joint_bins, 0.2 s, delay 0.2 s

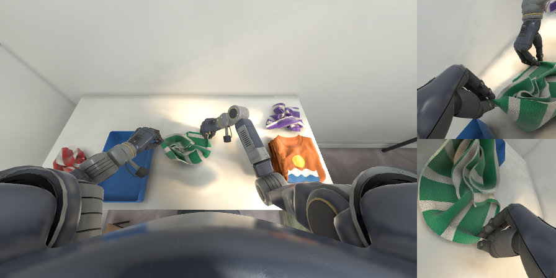R joints 2 21 -22 79 43 -78 -62, 454 5 18, 1 5 -100, 17 98 5, 1, tips 16 37 126, 22 53 126, 4 53 126, -12 47 121, -27 49 109. L joints 106 73 -133 129 11 -16 42, 366 211 138, 34 -16 -93, -84 40 -37, 0, tips 14 -40 125, 22 -52 126, 3 -53 126, -13 -47 121, -28 -49 109. Torso joints 624. Base. Head 0 62. Camera 96 1 666, 47 0 -88, 0 -100 0

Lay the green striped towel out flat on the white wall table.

129 125 130 137 129 128 133 0 128 128 128 128 128 128 128 128 128 128 128 128 128 128 128 128 128 128 128 128 128 128 0 128 128 128 128 128 128 128 128 128 128 128 128 128 128 128 128 128 128 128 128 128
